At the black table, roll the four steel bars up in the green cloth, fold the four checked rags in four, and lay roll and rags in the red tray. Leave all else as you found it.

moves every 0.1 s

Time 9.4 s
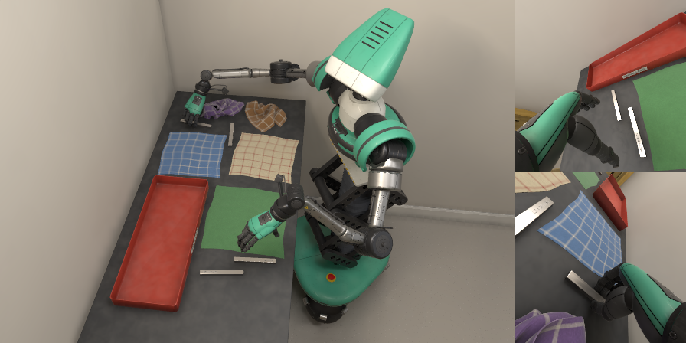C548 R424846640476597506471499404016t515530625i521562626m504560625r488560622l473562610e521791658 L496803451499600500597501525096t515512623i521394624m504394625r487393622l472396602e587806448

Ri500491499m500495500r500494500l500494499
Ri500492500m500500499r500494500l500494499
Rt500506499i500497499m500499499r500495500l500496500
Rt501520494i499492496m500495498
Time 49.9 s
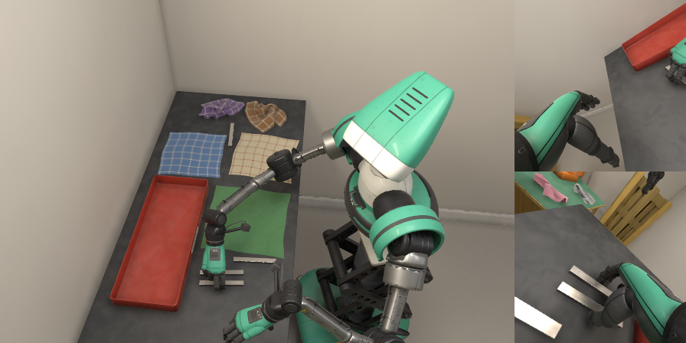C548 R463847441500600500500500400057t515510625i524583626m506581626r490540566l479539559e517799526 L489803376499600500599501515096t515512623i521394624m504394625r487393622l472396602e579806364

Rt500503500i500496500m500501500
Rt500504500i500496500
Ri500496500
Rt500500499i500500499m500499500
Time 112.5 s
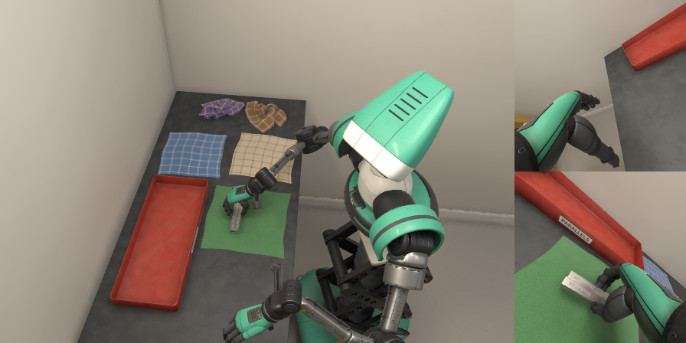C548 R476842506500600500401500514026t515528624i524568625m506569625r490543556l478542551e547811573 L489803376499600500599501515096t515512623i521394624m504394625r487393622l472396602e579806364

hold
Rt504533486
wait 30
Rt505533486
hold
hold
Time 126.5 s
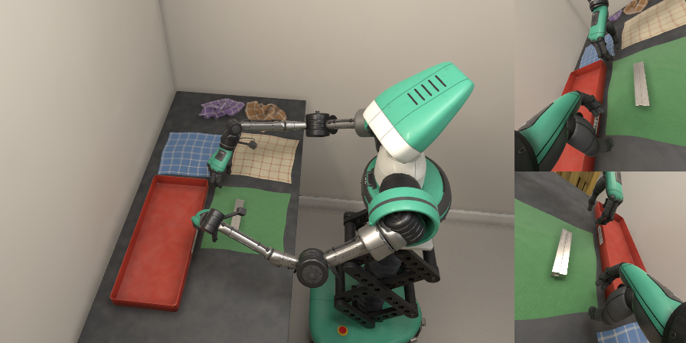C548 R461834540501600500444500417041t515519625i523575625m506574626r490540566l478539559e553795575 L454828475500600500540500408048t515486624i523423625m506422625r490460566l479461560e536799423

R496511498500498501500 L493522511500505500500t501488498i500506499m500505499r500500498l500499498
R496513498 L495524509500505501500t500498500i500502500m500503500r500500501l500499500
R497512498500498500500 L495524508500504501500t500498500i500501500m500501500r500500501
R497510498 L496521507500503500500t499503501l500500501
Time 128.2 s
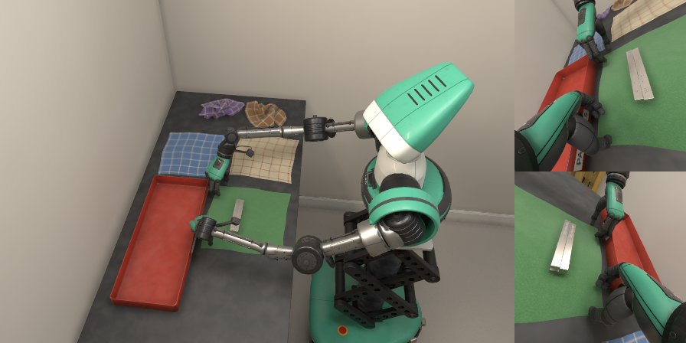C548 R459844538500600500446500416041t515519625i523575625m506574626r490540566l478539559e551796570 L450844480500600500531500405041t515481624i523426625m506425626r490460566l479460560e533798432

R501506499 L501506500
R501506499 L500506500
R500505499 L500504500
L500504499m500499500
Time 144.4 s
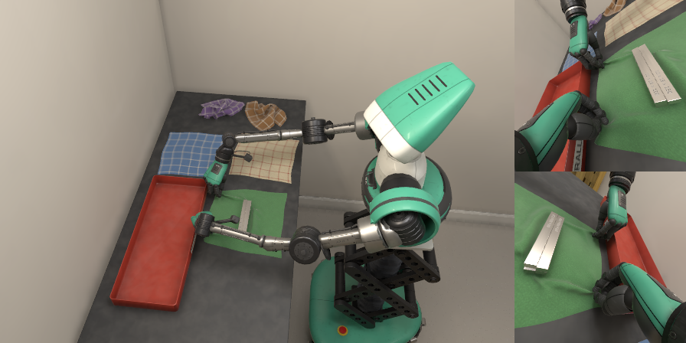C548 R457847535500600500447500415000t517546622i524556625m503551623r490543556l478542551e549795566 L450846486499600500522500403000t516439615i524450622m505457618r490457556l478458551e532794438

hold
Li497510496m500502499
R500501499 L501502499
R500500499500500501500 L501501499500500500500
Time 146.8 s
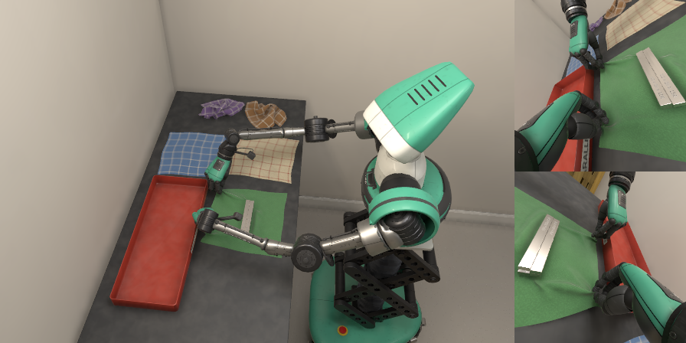C548 R458842535495600500446498416000t517546622i524557625m503551623r490543556l478542551e552797571 L451840486495600500522502402000t516440617i525449624m505456619r490456554l478457549e533798434

Lt498516506r500501503l501502503
Lr500502504l501502504
R501499500 Lt497515505i501499501m500490504r500502504l501501504
Lr500501503
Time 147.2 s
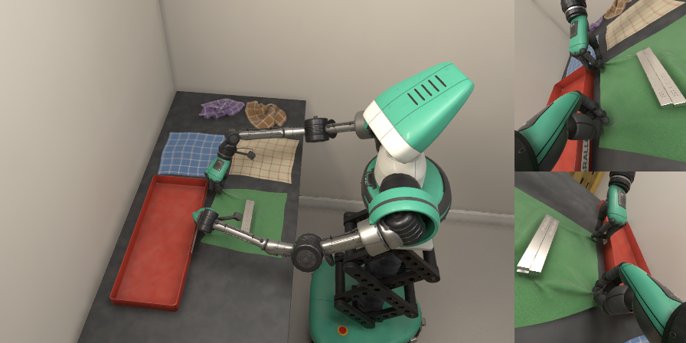C548 R458841535495600500447498416000t517546622i524557625m503551623r490543556l478542551e552797571 L451840486495600500522502402000t516442617i526448625m505455619r490458558l478459553e533798434

R501499500 Lt497514505
Lt496514504i501498501m499491505r500500501l501501501
hold
Li501497501
Rm502490494
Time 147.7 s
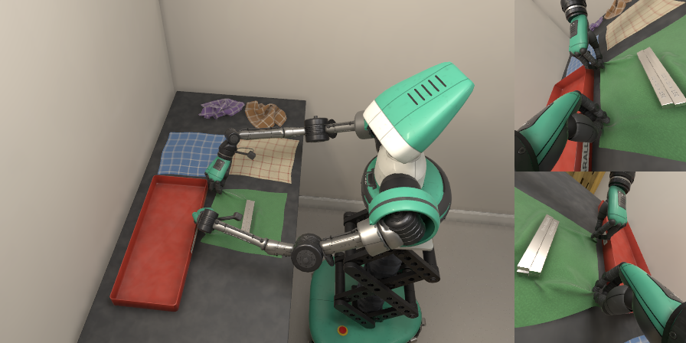C548 R458841535495600500447498416000t517546622i524557625m503551623r490543556l478542551e552797571 L451840486495600500522502402000t516445616i526449626m505454618r490458560l479460555e533798434

Rt501519491i497489496 Lt496513504
Rt499499501i499508502m502486484r500500501l500499501
Rt498473506i497529503m501485467r500499502 Lt495513504i502496501
Rt497452504i495538501m502492458r500498506l501497503
Rt497455500i493535496m501502470r500498508l501499505 Lm499491505
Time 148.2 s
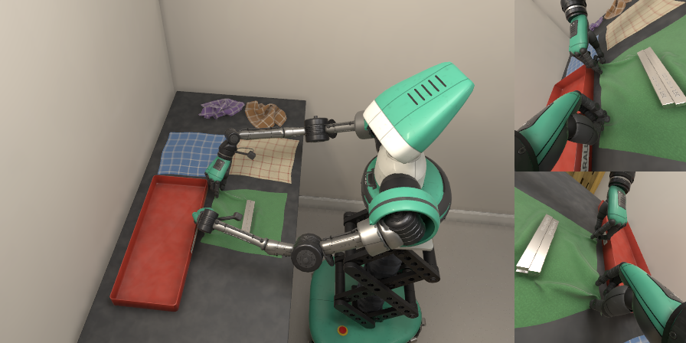C548 R458841535495600500447498416025t516521628i521584629m505537590r490542558l478541552e552797571 L451840486495600500522502402000t516449617i528445627m504451621r490458560l479460555e533798434

Rt499469496i494521495m501505487r500499504l501499504 Li499500500
Rt500483496r500500502
Rm500502497r500500502l500500502 Lt499501501i498501500m501500500
Rl500500502 Lt501499501
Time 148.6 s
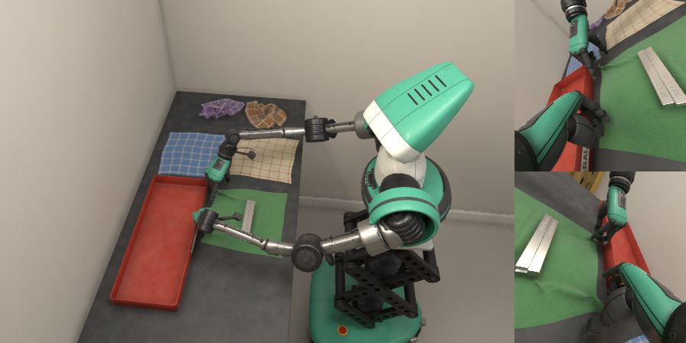C548 R458841535495600500447498416070t515489623i515605624m506542576r490541564l479540556e552797571 L451841486495600500522502402000t511458620i527445627m504445624r490458560l479460555e533798434

Lt502498501i499500500m500501500
Rr500499501l500500502 Lt502506503i499490502m500506495r500500501
Lt501526506i498472503m500514480r500500502l500500501
Lt500546503i495461500m501513462r500501503l500500502
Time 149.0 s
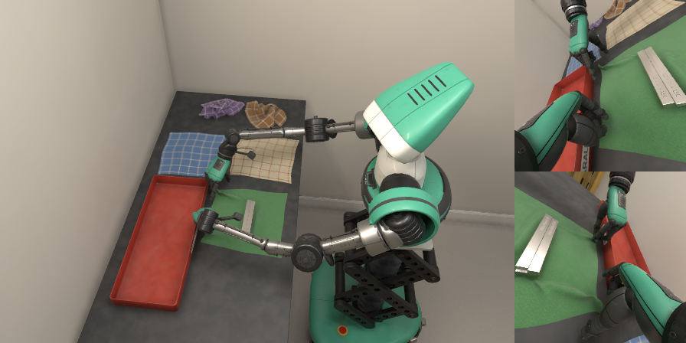C548 R458841535495600500447498416072t515488623i515605624m506543575r490540566l478540559e552797571 L451841486495600500522502402008t513466625i525433629m505453615r490459561l479460555e533798434

Rl501499501 Lt501542499i492464495m501503460r500502503
Lt502527497i494477495m501498476r500501503l500500502
Lt501514497i495488496
Lt501507498m501499497r500500502l500500502
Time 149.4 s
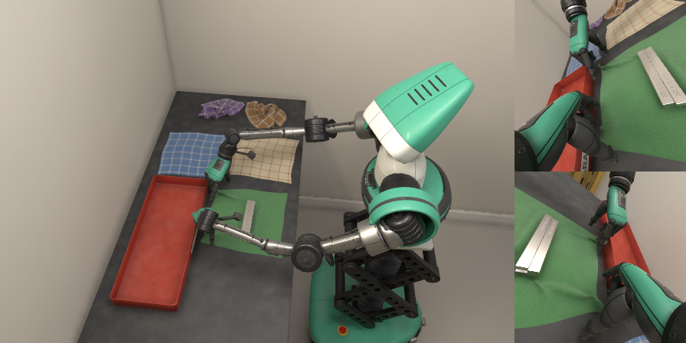C548 R458841535495600500447498416072t515487623i515605624m506543575r490540566l479539560e552797571 L451840486495600500522502402066t515509624i517398625m506458576r490460565l478460558e533798434

Li498497499
Lr500500501
hold
Ll500501501
hold
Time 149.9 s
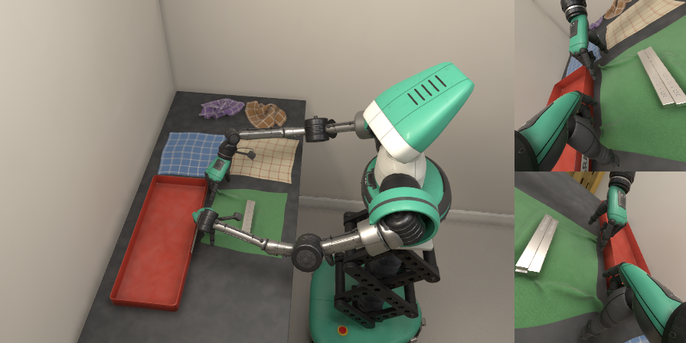C548 R458841535495600500447498416072t515487623i515605624m506543575r490540566l479539560e552797571 L451841486495600500522502402072t515512623i516395624m507456574r490460566l479461560e533798434

hold
Ll501500500
hold
Rt500501500 L501499499t500499500
R502498500500499500500 L502497498
R505496499500498499500t500502501i500498501 L504495496500501499500t500498501i500502501
R509492499500498498500 L508492493500501498500
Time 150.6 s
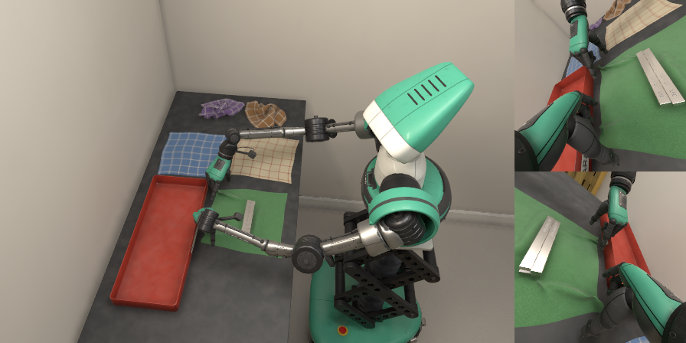C548 R459840535496600500448498415070t515489623i515604624m506543575r490540566l479539560e553797571 L452839485496600500521501402070t515511623i516396624m507456574r490460566l479461560e534798433

R513490498500497497500t500504501i500497501 L512490490500502497500t500496501i500503501
R520489498500496497500 L518490488500503497500t500497501
R527491496500494497500t500504501i500496501 L525490489500504497500t500496501i500503501
R534495495500494498500t500507502i500493502m500500499l500500499 L533494490499505498500t500494501i500504501
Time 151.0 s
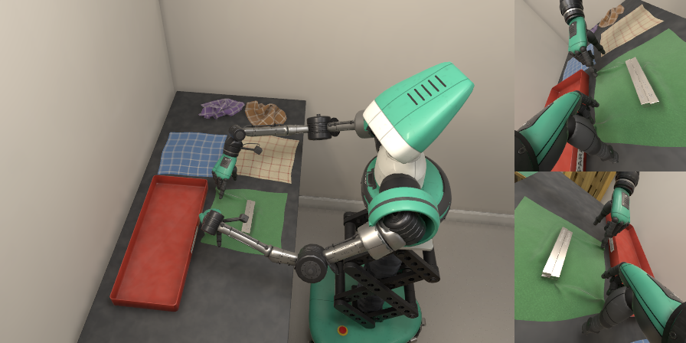C548 R466837534499600500452500412064t515493624i515601625m506543575r490540566l479539560e556799576 L458836481499600500518501402065t515508624i516399625m507456574r490460566l479461560e536802427

R539497493500493499500t500504500i500497500m500500499 L539496492500506499500t500499500i500499500
R544500493500492499500t500503500i500497500 L544499494500507499500t500498500i500502500
R546500493499491499500t500510501i500490501m500500498r500501498l500501498 L546500494500507499500t500496501i500504501
R547501492499491499500t499500499i499505498m500500501r500501500l500500501 L547501494500507499500t500501500i499500500
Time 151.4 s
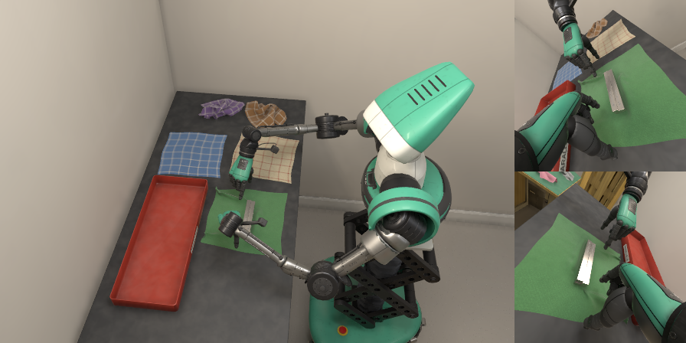C548 R485836531499600500463500407049t516502626i515587628m506543573r490540565l479539558e565804584 L477835478499600500508500400057t515502625i516403626m507456574r490460566l479461560e545810417

R546501492499491499500t499501499i499503498m500500501l500500501 L547501494500507499500t500498499i500503499
R546502492500491499500t500499499i500504497e525505519 L546501494500507499500i500501499
R546501493500491499500t500503500i500499498 L546501495500507499500t500495499i500504499
R546501493500491499500t500504500 L546501495500507499500t500496500i500504500
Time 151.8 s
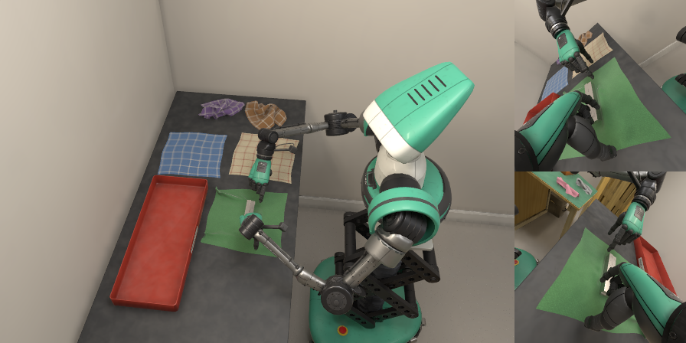C548 R503837528499600500474500403049t515502625i515590626m506543574r490541566l479539560e575807591 L496836476499600500499500400053t515499624i515407625m507456574r490460566l479461560e555816409

R544502493499492499500t500509500i500499500 L544502495500507499500t500494500i500505500
R539505494500493499500t500499500i500502500 L539504495500506499500i500505500
R531508495500493499500t500502500i500497500 L531507496500506499500t500489500i500510500m500500498r500500498l500500499
R521510496500494499500t500507500i500492500m500500499r500500499l500500499 L521510497500505499500t500499500i500501500m500500499r500500499
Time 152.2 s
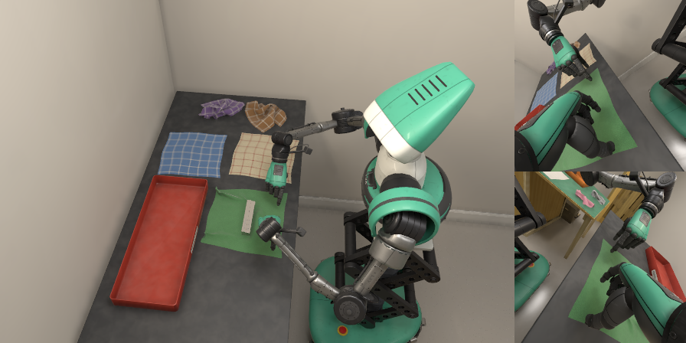C548 R518839525500600500484500401045t515506625i515588626m506543574r490541566l479539560e584808596 L510838474499600500490500400040t515491624i515416626m507456573r490460565l479461559e564819402

R513511498499496499500t500499500i500502500m500500499r499500500 L513511498500504499500t499500500i499500500m500500501r500500501l500500501
R506509499t500499500i500500499m500500501l500500501 L506509499i500498500r500500501l500500501
R503506500500499500500m500500501r500500501l500500501 L503506500t500501500
hold
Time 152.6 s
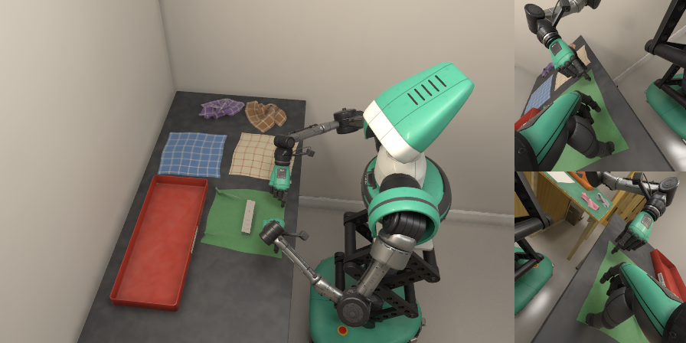C548 R520842525500600500487500401043t515507625i515586625m506543574r490541566l478539560e586808597 L513841474500600500488500401043t515493624i515414626m507456575r490460566l479461560e567820400

R500501500500499500500
hold
hold
R500500500 L500501500
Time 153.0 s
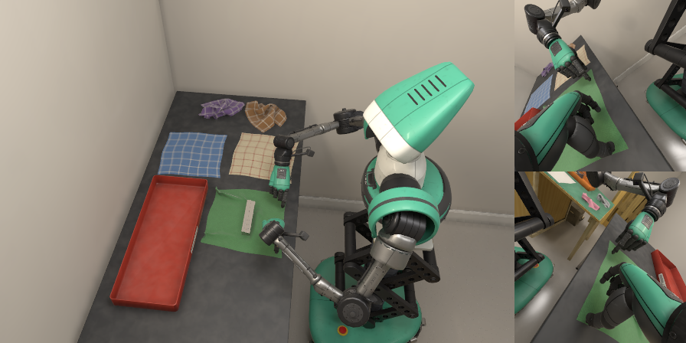C548 R520842525500600500488500401043t515507625i515586625m506543574r490541566l478539560e586809597 L513841474500600500488500401043t515493624i515414626m507456575r490460566l479461560e567820400

R499502499 L500503500
R499505499 L500505500
R498507498 L500507500
R498508499 L500508500
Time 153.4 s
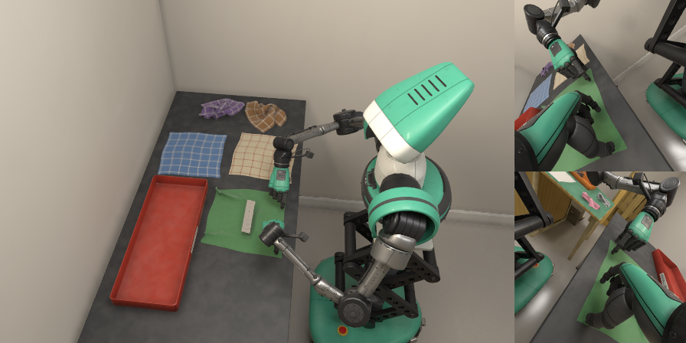C548 R519844524500600500488500401043t515507625i515586625m506543574r490541566l478539560e586809596 L512843474500600500488500401043t515493624i515414626m507456575r490460566l479461560e568820400

R499507499 L501508500500501500500
R500506500 L500506500
R500504500 L500504500
R500503500 L500502500
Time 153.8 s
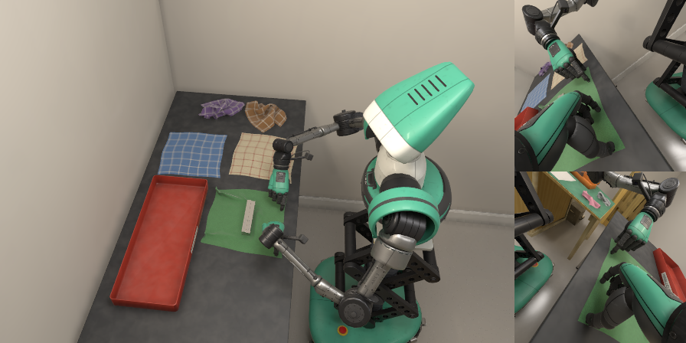C548 R519846524500600500488500401043t515507625i515586625m506543574r490541566l478539560e586810596 L512846474500600500487500401043t515493624i515414626m507456575r490460566l479461560e568820400

R500502500 L500502500
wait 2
R500502500 L500502500
R500502500501500500500t500502500i500498501 Lt500498500i500502500
Ri500495501r500500499 L500503500t500494500i500506500m500500499r500500499l500500499
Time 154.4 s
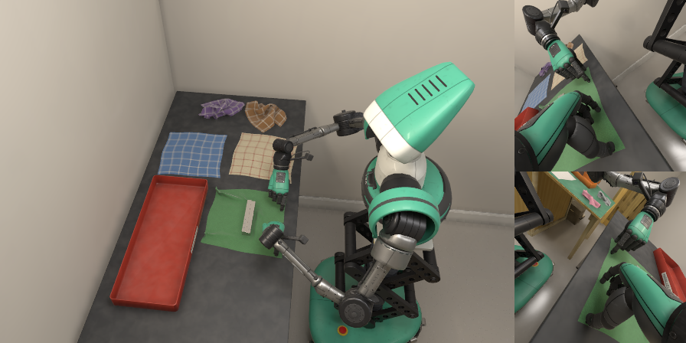C548 R519847524500600501488501401043t515507625i515586625m506543574r490541566l478539560e586810595 L513846474500600500487500401043t515493624i515414625m507456575r490460566l479461560e568820400

R500502500t500508500i500490500m500500498r500500498l501500498 Lt501487500i501513500m500500497r500500497l500500497
R500503500t500513499i501484499m500500497r500500497l501500497 L500503500t501483499i501517499l501500497
Rt501515499i502482498m500500497r500500497 Lt501488499i501513499m500500497r500500497l501499497
Rt501511499m500500497 Lt500494499i501509499m500500497
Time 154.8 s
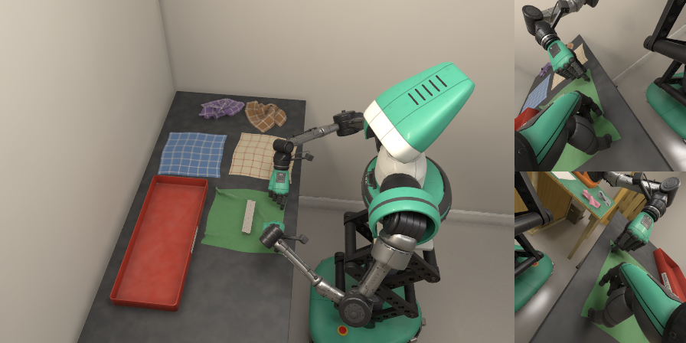C548 R519847524500600500488500401028t515518624i515578625m506543572r490540563l479539557e586810595 L513846474500600501487501401023t516478624i515424625m507456572r490460563l479461556e568821400

Rt501503500i501492499m500500499 L500503499t500501500i501503500m500500499l501500500
Rt500494501i500505501m500500502r500500502l500500502 Lt500508501i500497501m500500502r500500502l500500502
Rt500489501i499513501m500500504 Lt499511501i499492501m500500504r500499503
Rt500488501i499513501r500500502 Lt499511500i499491500r500499503l500500502
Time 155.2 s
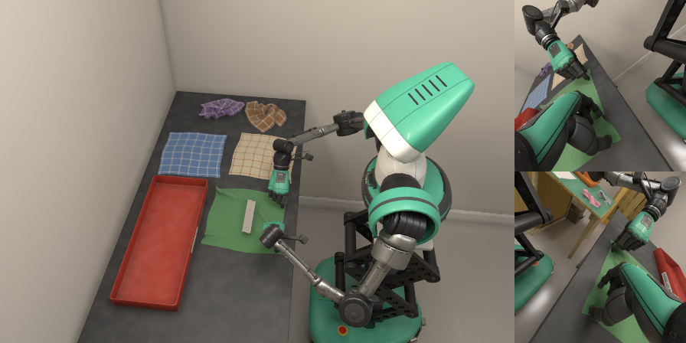C548 R519847524500600501488501401026t515518624i516575625m506543573r490540564l479539558e586810595 L513846474500600501487501401028t515483624i515425625m507456572r490460564l479460557e568821400

Rt500490500i499511500r500500502l500500501 Lt500508500i500490500r500500502l500500502
R500503500t499491500i499509500 Lt500506500i500492500
Ri499509500 Li500494500l500501501
Rt499494499i499509500 Li500495500
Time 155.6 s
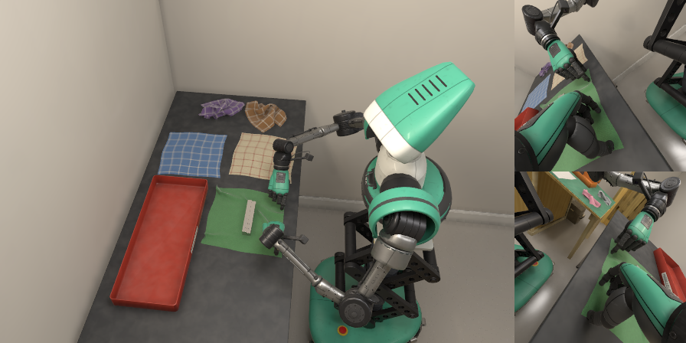C548 R519847524500600501488501401036t515512624i515581625m506543574r490540566l479539559e586810595 L513846474500600500487500401040t515491624i515416625m507456574r491460566l479461559e568821400

hold
Rt500501500 Lt501499500i500499500
Rt501504500i500503500 Lt501493500i501506500m500500499r500500499l500499499
Rt500502500i501500500 Lt501487500i501513500m500500497r500500497l500500498
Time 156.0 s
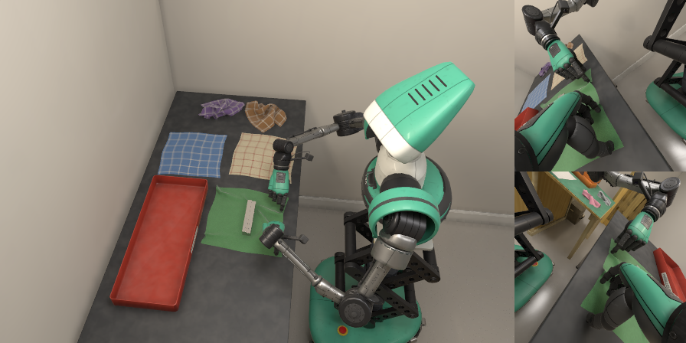C548 R519847524500600500488500401042t515509624i514586625m506543574r490540566l479539559e586810595 L513846474500600500487500401040t515491624i515415625m507456574r491460566l479461559e568821400

R500502499t501506500i501494500r500500499 L500503500t501481498i501519498l501500497
Rt500511500i501487500m500500497r500500497l500500498 L500503500t501483498i501517498m500500497r500500497l501499497
Rt501518499i502481499l501500497 Lm500500497r500500497l501499497
Rt501516498i502482498m500500497r500500497 Lt500497500i500503500m500500497
